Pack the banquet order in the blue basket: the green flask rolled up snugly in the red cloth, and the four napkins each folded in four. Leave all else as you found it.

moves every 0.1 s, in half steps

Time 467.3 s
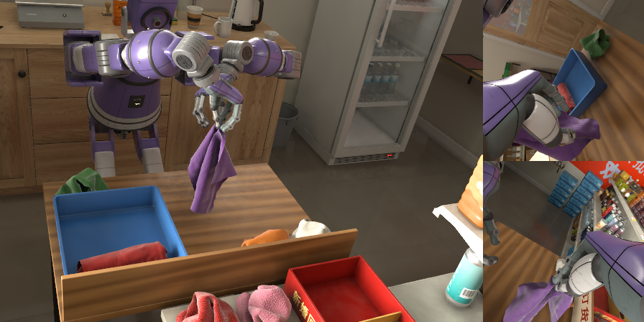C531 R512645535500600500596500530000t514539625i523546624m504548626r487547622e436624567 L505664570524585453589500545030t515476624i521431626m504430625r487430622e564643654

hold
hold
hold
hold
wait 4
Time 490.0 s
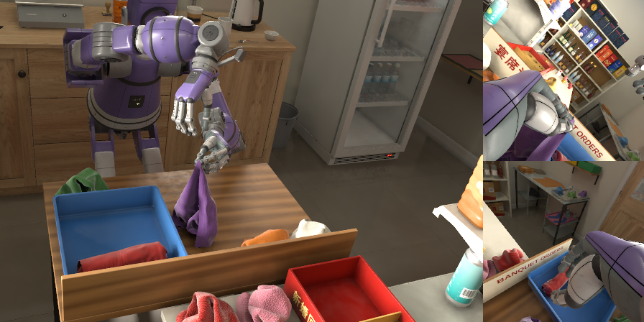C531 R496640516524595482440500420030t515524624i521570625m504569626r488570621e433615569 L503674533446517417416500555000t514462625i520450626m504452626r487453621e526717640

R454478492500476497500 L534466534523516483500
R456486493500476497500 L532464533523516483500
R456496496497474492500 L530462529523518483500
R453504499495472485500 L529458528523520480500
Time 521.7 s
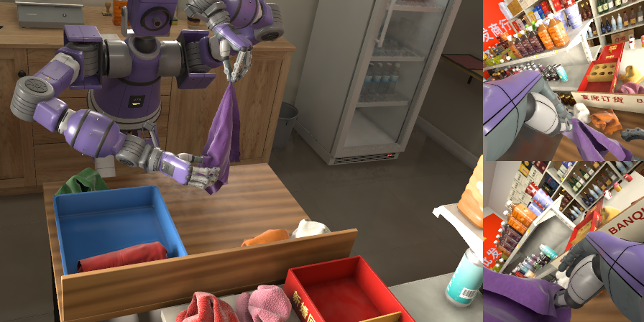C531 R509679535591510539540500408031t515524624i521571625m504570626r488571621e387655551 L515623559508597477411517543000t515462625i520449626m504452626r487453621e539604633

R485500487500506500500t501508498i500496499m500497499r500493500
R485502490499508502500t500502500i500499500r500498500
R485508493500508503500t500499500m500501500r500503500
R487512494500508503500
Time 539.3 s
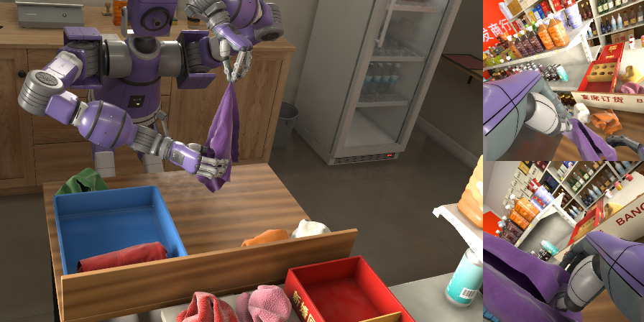C531 R515679548592514537538500407043t515518624i521577625m504576625r488577622e392649550 L515623559508597477411517543000t515462625i520449626m504452626r487453621e538604633

R495484506500512500500
R493478508500516500500
R493480508502516501500
R493480508502514501500
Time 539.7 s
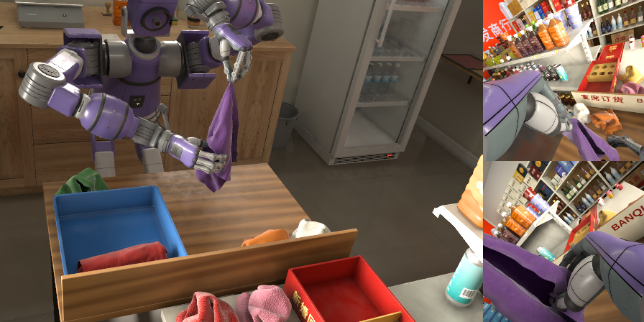C531 R513675548595514528528500404043t515518624i521577625m504576625r488577622e394643551 L515623559508597477411517543000t515462625i520449626m504452626r487453621e538604633

R496480510500514500500e516462506
R499482513500512500500e541422517
R496482507500512500500e559386533
R494484500500510500500e545410531
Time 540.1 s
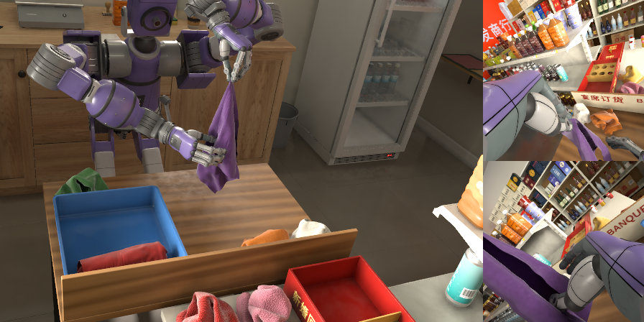C531 R513671550597514519520500402043t515518624i521577625m504576625r488577622e401628554 L515623559508597477411517543000t515462625i520449626m504452626r487453621e539604633

Re518464516
hold
hold
hold
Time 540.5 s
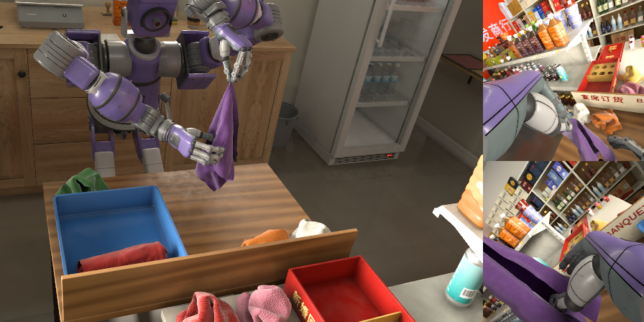C531 R512671549598514517517500401043t515518624i521577625m504576625r488577622e403623556 L515623559508597477411517543000t515462625i520449626m504452626r487453621e538604633

hold
hold
hold
hold
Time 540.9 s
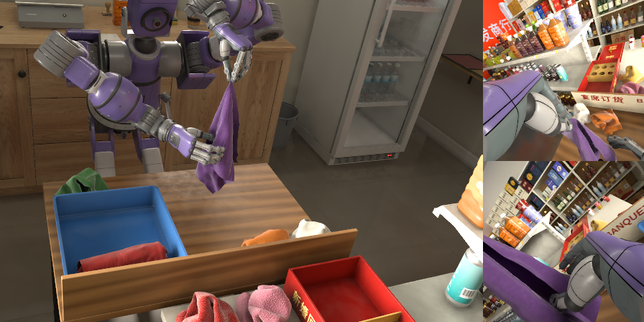C531 R512670550598514517517500401043t515518624i521577625m504576625r488577622e403623556 L515623559508597477411517543000t515462625i520449626m504452626r487453621e538604633

hold
hold
hold
hold
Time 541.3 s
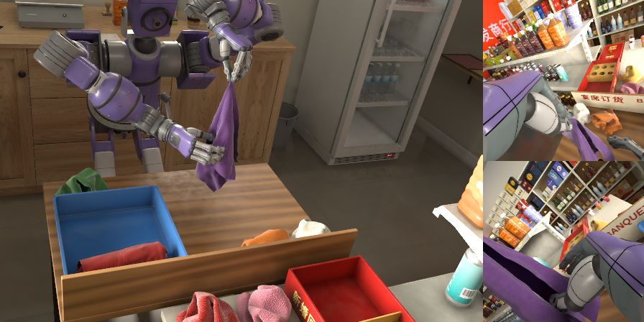C531 R512670550598514517517500401043t515518624i521577625m504576625r488577622e403623556 L515623559508597477411517543000t515462625i520449626m504452626r487453621e538604633

hold
hold
hold
R500500497
R501500490500500494500 L499500489500494500500
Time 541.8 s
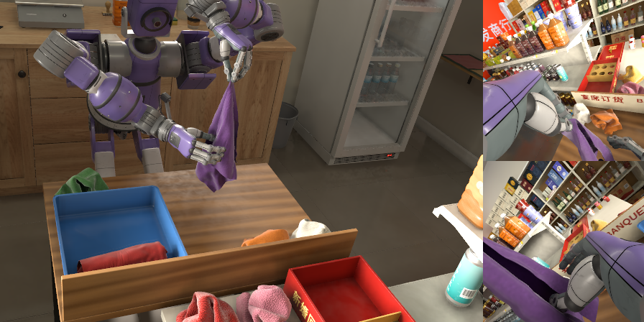C531 R512670549598514517517500401043t515518624i521577625m504576625r488577622e403624556 L515623559508597477411517543000t515462625i520449626m504452626r487453621e538604633

R500502479501502490500e485536484 L496500478500488500500
R498506472502502489500e482550481 L494502471500486500500
R496506470502504489500e485548484 L495500472498486499500
R497508476502506489500 L497500476498486499500
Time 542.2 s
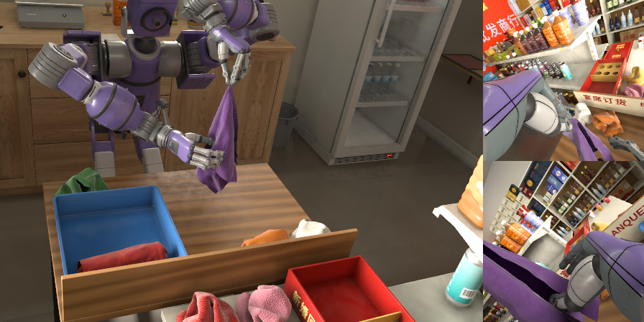C531 R512671544599507516516500401043t515518624i521577625m504576625r488577622e400632553 L514623554510597478408517535000t515462625i520449626m504452626r487453621e534603628

R497506479502510489500 L497498479500488500500
R496510480501512490500 L497502479500490500500
R496512480501514490500e504534493 L497500479500490500500
R496514480501516490500e502542491 L497500482500490500500
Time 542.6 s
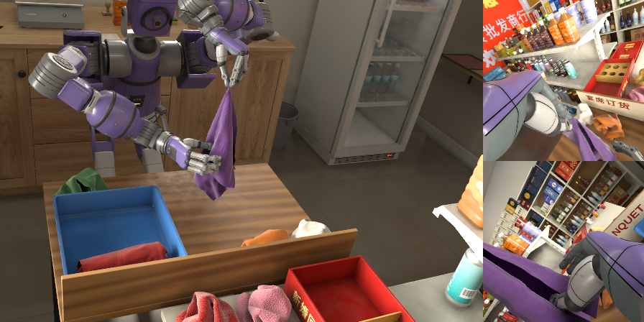C531 R511672540600499508508499400043t515518624i521577625m504576625r488577622e400638552 L514623550512597479405517527000t515462625i520449626m504452626r487453621e529603623

R493518481501516493500e501546493 L497500482500490500500
R493516481500512494500e497540495 L496500483498492499500
R492520482500510494500e498538496 L497500485500492500500
R493518483500508494500e493534496 L499500486500492500500
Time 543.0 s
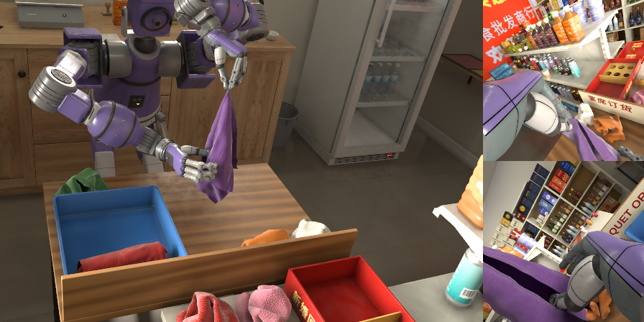C531 R510676535600494498498500400043t515518624i521577625m504576625r488577622e400647550 L513623546513597480404517521000t515461625i520449626m504452626r487453621e525603620

R495518485501506496500e494534498 L499500486500492500500
R493520483500506497500 L498500487500494500500
R493520483500506497500 L499500489500494500500
R495512490 L498500493
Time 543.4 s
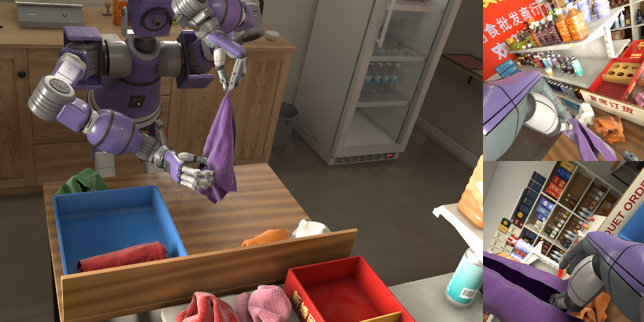C531 R508680532599492494494500400043t515518624i521577625m504576625r488577622e399653550 L513623544514597480403517516000t515461625i520449626m504452626r487453621e522603617

L500500497
hold
hold
hold
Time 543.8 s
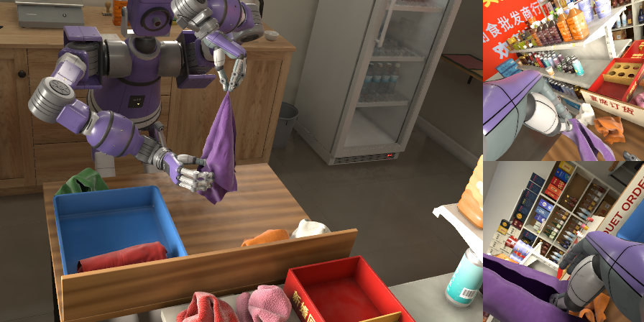C531 R508680532599491493493500400043t515518624i521577625m504576625r488577622e399653550 L513623543514597480403517516000t515461625i520449626m504452626r487453621e521603617

hold
hold
hold
hold
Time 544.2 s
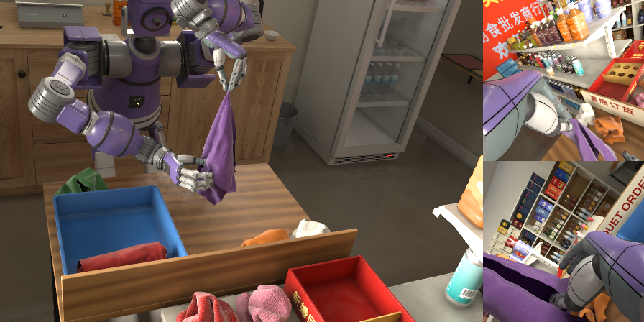C531 R508680532599491493493500400043t515518624i521577625m504576625r488577622e399653550 L513623543514597480403517516000t515461625i520449626m504452626r487453621e521603617

hold
hold
hold
hold
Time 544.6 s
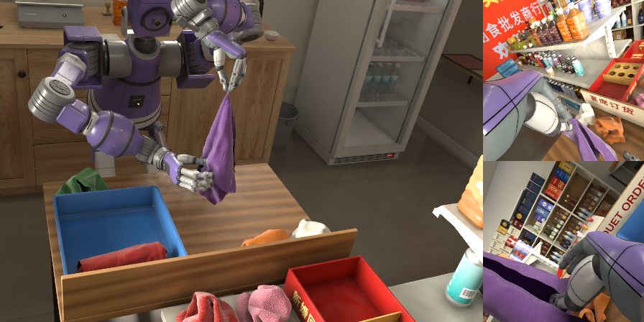C531 R508680532599491493493500400043t515518624i521577625m504576625r488577622e399653550 L513623543514597480403517516000t515461625i520449626m504452626r487453621e521603617

hold
hold
R496502502t500501500i500499500m500499500r500499500
R493502502t500505500i500495500m500495500r500495500
R490502502
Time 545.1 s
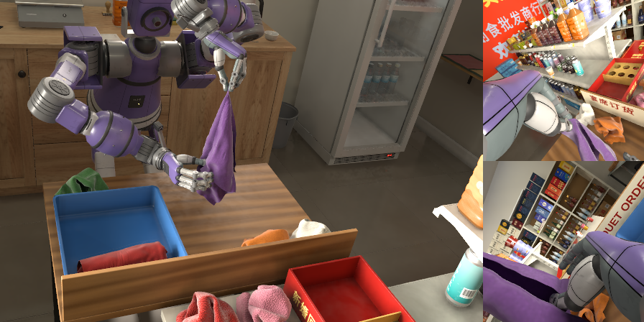C531 R508680532599491493493500400040t515519624i521575625m504574625r488576622e399653550 L513623543514597480403517516000t515461625i520449626m504452626r487453621e521603617

R489502504t500504500i500495500m500495500r500495500
R490502505t500503500i500496500m500496500r500496500
R490502505t500501500i500499500m501500500r500494500
R489502504t500507499i500497499m500499500r500495500
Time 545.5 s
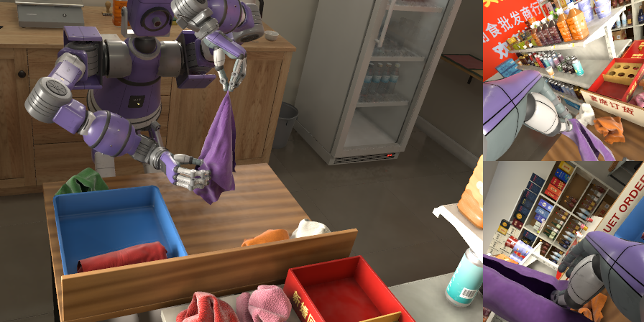C531 R506681533599491494494500400031t515523624i521570625m504569625r488569622e397654550 L513623543514597480403517516000t515461625i520449626m504452626r487453621e521603617

R490502502t500499500i499500500m500501500r500499500
R494502500t500504500i500497500m500498500r500497500
Rt500499501i500500501r500502500
Rt500504500i500498500r500498500
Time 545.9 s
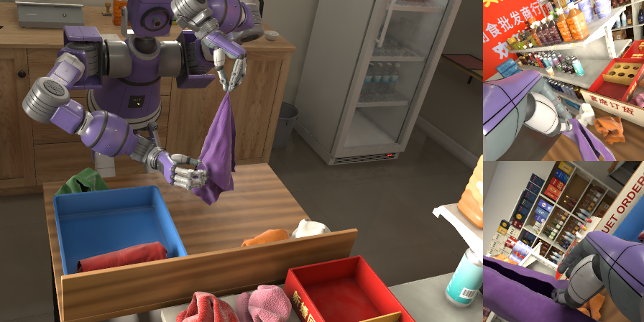C531 R504681533599491493493500400026t515527624i521568625m504568625r488566622e396654550 L513623543514597480403517516000t515461625i520449626m504452626r487453621e521603617

Rt500499500i500501500r500503500
hold
Ri500501500
hold
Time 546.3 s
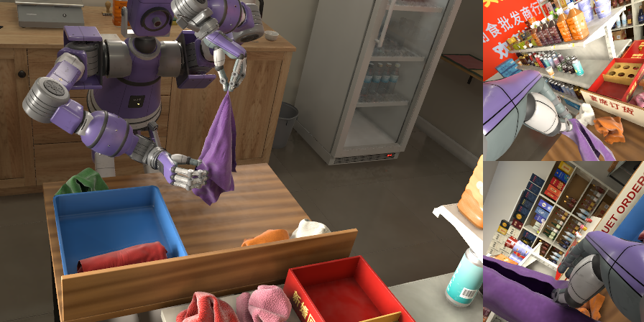C531 R504681533599491493493500400027t515526624i521569625m504568625r488569622e396654550 L513623543514597480403517516000t515461625i520449626m504452626r487453621e521603617

hold
hold
hold
R499502502t500501500i500499500m500499500r500498500
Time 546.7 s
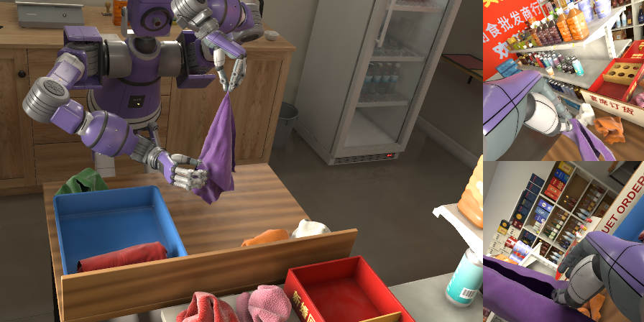C531 R504681533599491493493500400027t515526624i521568625m504568625r488569622e396654550 L513623543514597480403517516000t515461625i520449626m504452626r487453621e521603617

R496504502t500505500i500495500m500496500r500495500
R494504500m500496500
R494504500t500504500i500495500m500495500r500495500
Rt500503500i500495500m500495500r500495500
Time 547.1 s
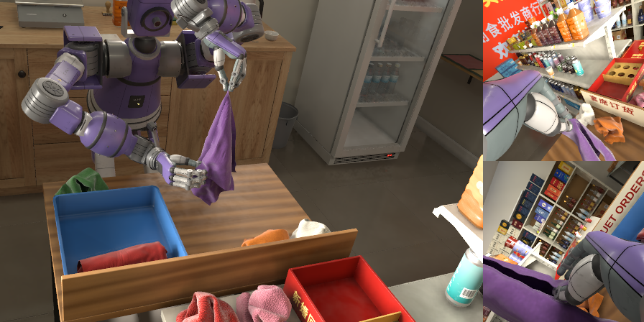C531 R503682533599491494494500400017t515531624i521563625m504563625r488563622e395654550 L513623543514597480403517516000t515461625i520449626m504452626r487453621e521603617

Rt500503500i500495500m500495500r500495500
Rt500504500i500495500m500495500r500495500
Rt500504500i500495500m500495500r500495500
Rt500504500i500495500m500495500r500495500
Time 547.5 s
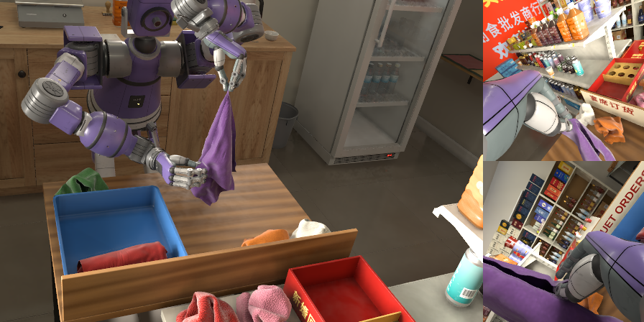C531 R503682533599491494493500400006t516535624i521557626m504556625r488556622e395654550 L513623543514597480403517516000t515461625i520449626m504452626r487453621e521603617

Rt500504500i500494500m500495500r500495500
Rt499504500i500494500m500495500r500495500
Rt499504500i500494499m500495500r500495500
Rt500504500i500494498m500495500r500495500
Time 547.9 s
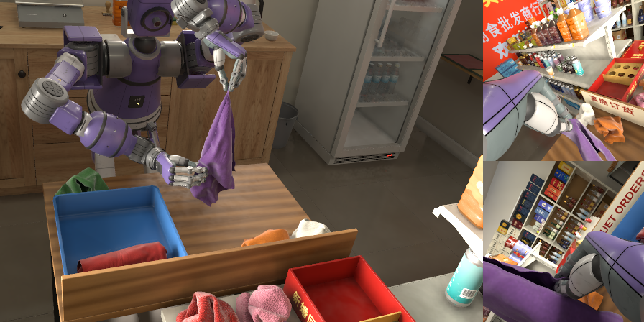C531 R503682533599491493493500400000t515538625i521551626m504551626r488550622e395654550 L513623543514597480403517516000t515461625i520449626m504452626r487453621e521603617

Rt500506500m500495500r500496500
Ri500496499
Rt501509497i499495498m500497498
Rt502516494i499490497m500495497
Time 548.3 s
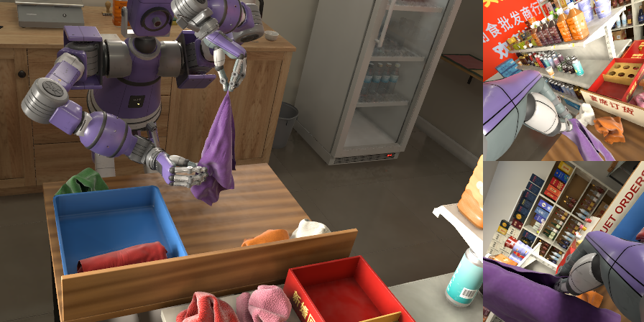C531 R503682533599491493493500400000t515538626i521550626m504549626r488547622e395654550 L513623543514597480403517516000t515461625i520449626m504452626r487453621e521603617

Rt502522491i498487495m500493496
hold
Rm501494497
hold
hold
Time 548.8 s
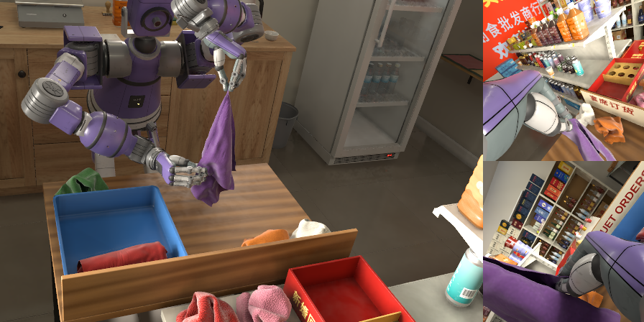C531 R503682533599491494493500400000t513540625i519550625m503548626r488547622e395654550 L513623543514597480403517516000t515461625i520449626m504452626r487453621e521603617

hold
hold
R497498500499490504500 L503502505500504500500
R492496501496480510500e472470502 L509506511502508501500
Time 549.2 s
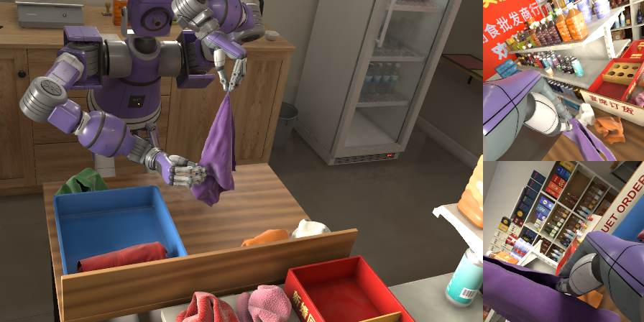C531 R503682533600493498498499400000t513540625i519550625m504548626r488547622e394654550 L514623544514597480403517518000t515461625i520449626m504452626r487453621e522603617

R487494502495474515500 L512506516502510501500
R489494504497472516500 L512508516503510500500
R490492505497472516500 L512508516503510500500
R490492505495474515500 L512508516503512503500
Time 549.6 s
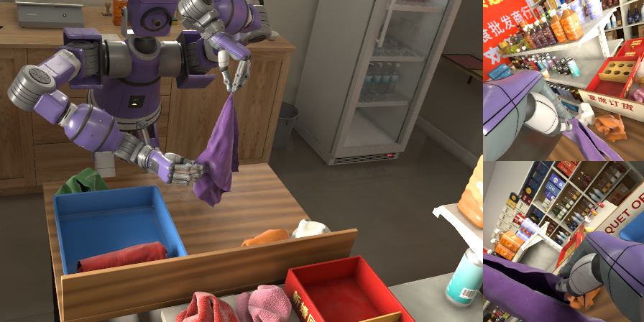C531 R501681535598504517517497401000t513540625i519550626m504548626r488547622e387647551 L516625547512597481405517525000t515461625i520449626m504452626r487453621e528604621

R489492506495472515500 L516508519503512503500
R489490506498472514500 L514510520503510500500
R488490508498472514500 L514510520503510500500e527502526
R488490508495472515500 L514510520502512501500
